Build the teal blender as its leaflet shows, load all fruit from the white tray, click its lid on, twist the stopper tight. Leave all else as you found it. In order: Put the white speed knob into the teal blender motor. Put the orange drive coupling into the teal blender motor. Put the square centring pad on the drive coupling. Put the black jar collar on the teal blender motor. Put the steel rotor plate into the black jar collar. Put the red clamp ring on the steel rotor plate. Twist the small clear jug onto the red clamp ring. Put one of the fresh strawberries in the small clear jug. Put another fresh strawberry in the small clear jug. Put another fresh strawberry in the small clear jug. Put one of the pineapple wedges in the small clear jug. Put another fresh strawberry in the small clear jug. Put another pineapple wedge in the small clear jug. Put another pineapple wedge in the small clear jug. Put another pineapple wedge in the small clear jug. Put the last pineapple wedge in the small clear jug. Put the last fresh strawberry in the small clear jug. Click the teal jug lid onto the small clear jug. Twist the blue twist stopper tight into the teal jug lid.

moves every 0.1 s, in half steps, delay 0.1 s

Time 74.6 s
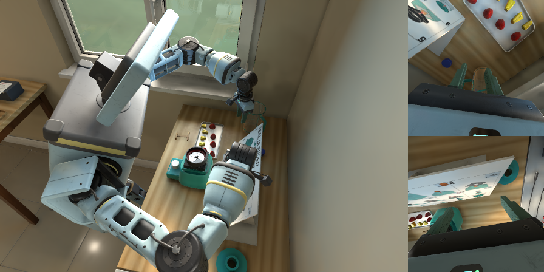C548 R532698353500600500484500401108e492643286 L550715467500600500468500595041e488648510

hold
hold
hold
hold
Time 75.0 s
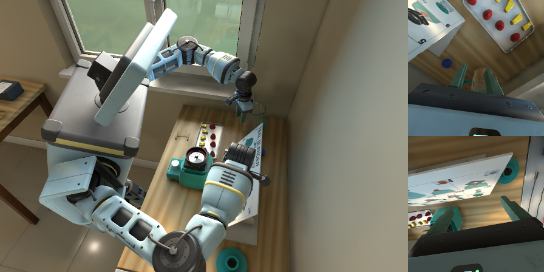C548 R531698353501600500484500401108e492644286 L550715467500600500468500595041e487648510

hold
hold
L502486501500492500507
L505472504500484500500
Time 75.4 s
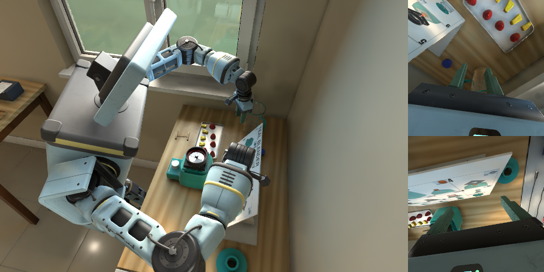C548 R531698353501600500484500401108e492643286 L550715467500600500468500595041e487648510

L515462513498476499500
L523464522500470500500
L533470532500466500500
L538484536500466500500
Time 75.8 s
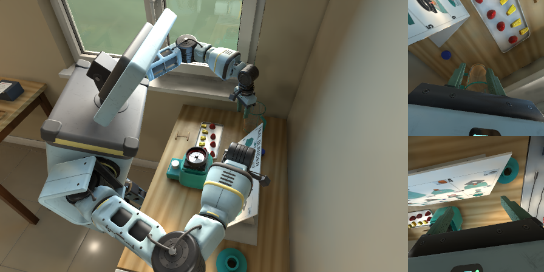C548 R531698353501600500484500401108e492643286 L553707470500600500452500588048e487645509

L540496540500466500500
L541502541500468500500
L542506540500468500500
L541510538500466500500
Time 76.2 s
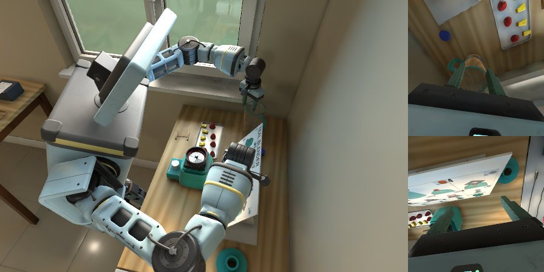C548 R531698353501600500484500401108e492643286 L561706479500600500431500573048e490646506

L541512538500466500500e518512468
L537514537501470498500e518510468
L530514529501476498500
L521510521501482498500
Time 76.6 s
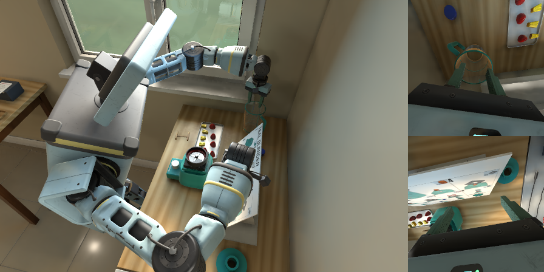C548 R531698353501600500484500401108e492643286 L569708486499600500417500555048e494649499

L512504510500490500500
hold
hold
hold
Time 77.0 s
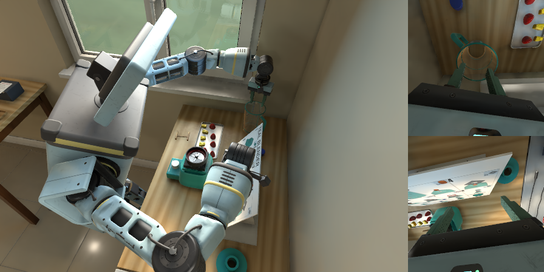C548 R531698353501600500484500401108e492643286 L573709490499600500411500546048e497651494

hold
L499516502
L499532502
L499548502
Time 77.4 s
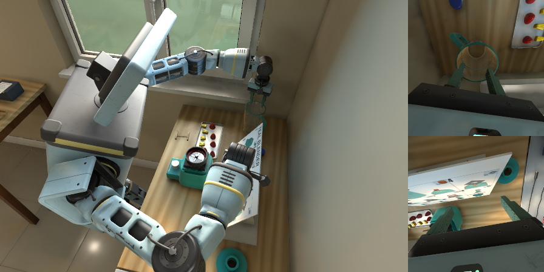C548 R531698353501600500484500401108e492643286 L573712490500600500411500546048e497652495

L497556500
L498560499
L500556500
L500542500501494498500
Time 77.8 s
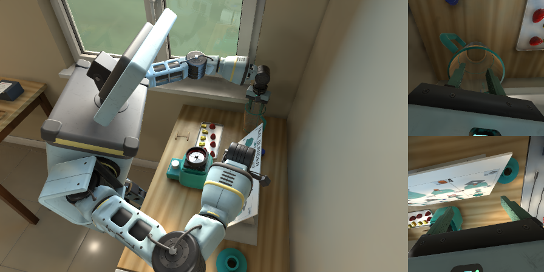C548 R531698353501600500484500401108e492643286 L573724490499600500411500546048e497658496

L500524500501490498530
L500510500498498499500
L500504500498508499500
L500500500500508500500
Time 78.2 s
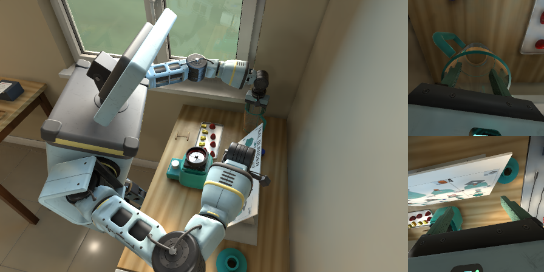C548 R531698353501600500484500401108e492643286 L572729490500600500410500544067e497661496

hold
hold
hold
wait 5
L500482500
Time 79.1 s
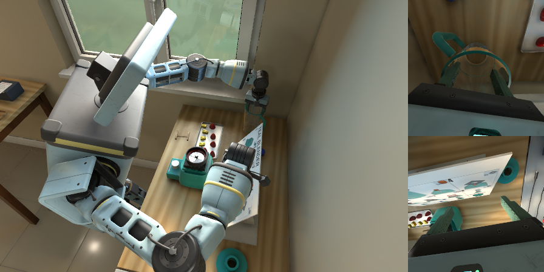C548 R531698353501600500484500401108e492643286 L573729490500600500411500546070e497661496

L498460499500502500500e499472504
L497432497500506500500e495456506
L492416493502510501500
L486404485500512500500
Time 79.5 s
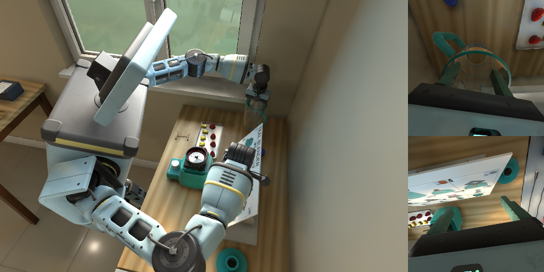C548 R531698353501600500484500401108e492643286 L572718490500600500413500549070e496656497

L476402476500514500500
L467404468500514500500
L457410458500514500500e475442523
L448422450499514502500
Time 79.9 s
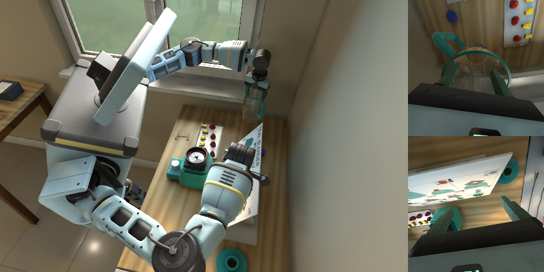C548 R531698353501600500484500401108e492643286 L566697484500600500418500558070e492645501

L439432442499514502500
L434444435500514500500
L431454433500514500500
L427466429499514502500
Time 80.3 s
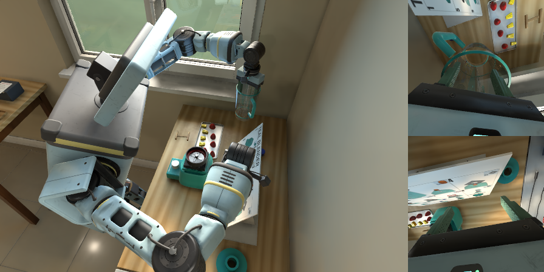C548 R531698353501600500484500401108e492643286 L553684471500600501425500566070e486635506

L425474424499514502500e485474505
L424482423499514502500e486472501
L425486422499514502500
L424494423499516502500
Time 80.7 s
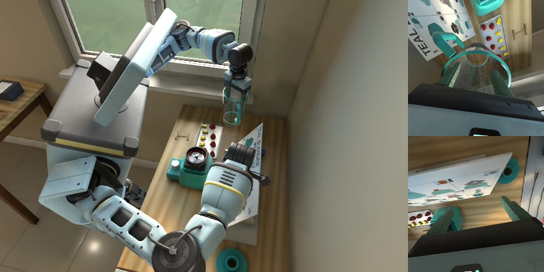C548 R531698353501600500484500401108e492643286 L537678454500600500433500574070e482630508

L424498423500516500500
L422502422500514500500
L423506420499514502500
L424510423499514502500e511482469
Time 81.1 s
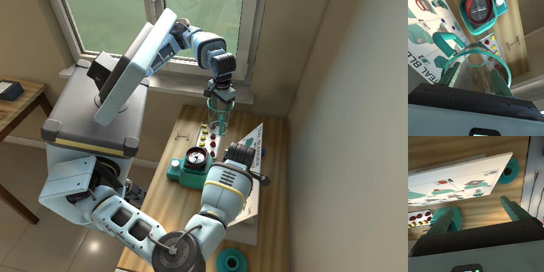C548 R531698353501600500484500401108e492643286 L520678438500600501441500581070e483626505

L424514423499514502500e513480461
L425516427499514502500e515484458
L430516431499514502500e517486453
L447512446499510502500
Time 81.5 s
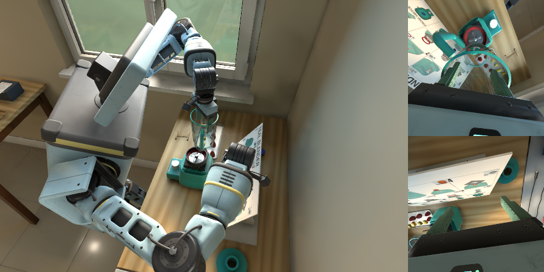C548 R531698353501600500484500401108e492644286 L504681421500600501451500587070e486623497

L463512463499506502500
L483506483
L495500496500502500500
L500498500
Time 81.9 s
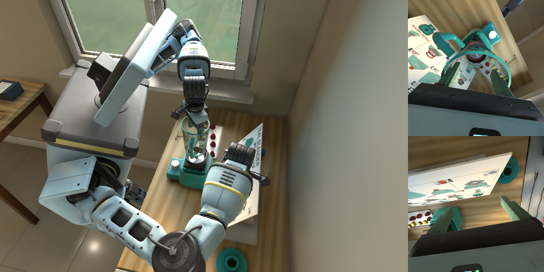C548 R531698353501600500484500401108e492644286 L497683415500600500454500589070e488621490

hold
hold
hold
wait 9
L501510498
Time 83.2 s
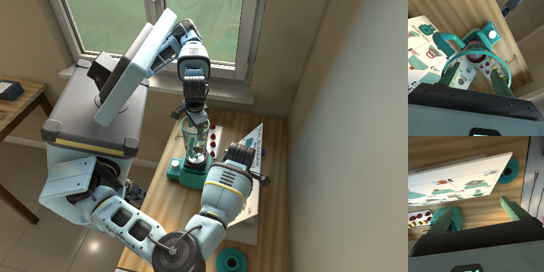C548 R531698353501600500484500401108e492644286 L497683415500600500455499589070e488621490

L503520497
L503522500
L503518500
L503516500
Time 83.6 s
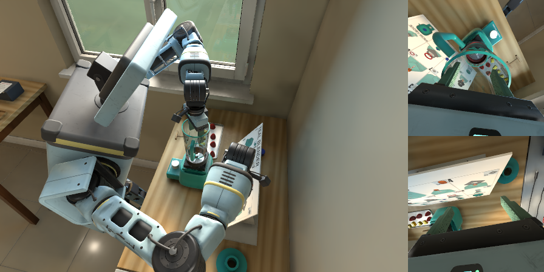C548 R531698353501600500484500401108e492644286 L498687414500600501455499589070e489623490

L501512498
L500510500
L500510500
hold
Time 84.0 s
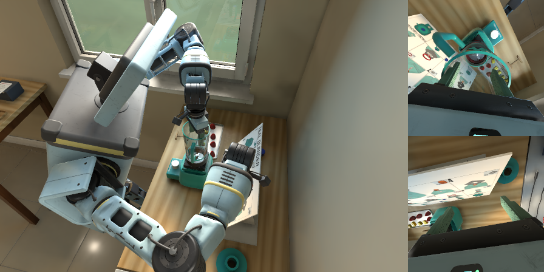C548 R531698353501600500484500401108e492644286 L498690414500600500455499589070e490624489

hold
hold
L499504502
L499510502
L500512500
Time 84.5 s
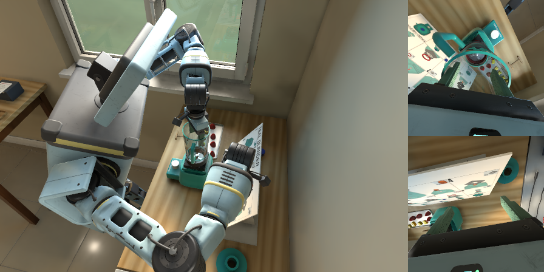C548 R531698353501600500484500401108e492644286 L498691414500600500455499589070e491625489

L500510500500504500500
L500512500500526500500
L500512500500554500500
L500512500502580501500e508518499
